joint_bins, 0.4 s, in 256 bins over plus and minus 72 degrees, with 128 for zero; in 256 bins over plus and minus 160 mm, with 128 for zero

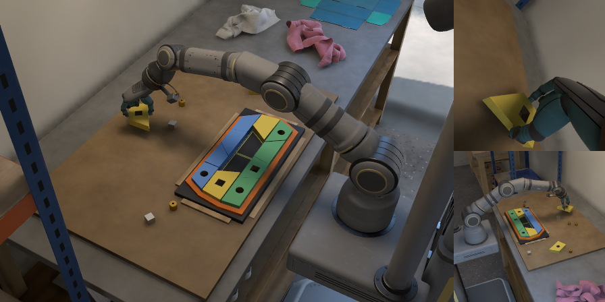R joints -3 53 -12 52 35 43 -60, 698 14 904, 12 -17 -98, 81 59 0, 32, tips 13 7 104, 13 68 105, 5 36 56. Torso joints 480. Base. Camera -25 860 1798, 34 -64 -69, -88 -48 1

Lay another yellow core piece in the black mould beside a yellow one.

134 114 142 143 132 136 97 55 128 128 128 128 127 128 128 129 126 128 128 128 128
